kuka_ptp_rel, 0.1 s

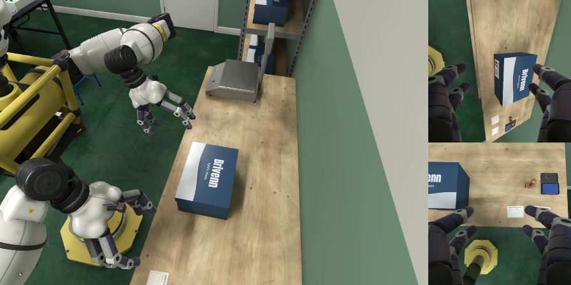R joints 93 49 -62 124 82 -104 157, 646 -298 270, 45 3 -89, 6 -100 0, 132, tips 29 -79 234, 29 79 235, -29 79 235, -29 -79 235. L joints 105 39 -77 127 -94 101 87, 599 191 261, 46 1 -89, 89 1 46, 171, tips 29 98 235, 29 -98 235, -29 -97 235, -29 98 235. Torso joints 573. Camera 916 -504 1061, -10 62 -78, 98 21 4

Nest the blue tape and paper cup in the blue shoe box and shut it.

END
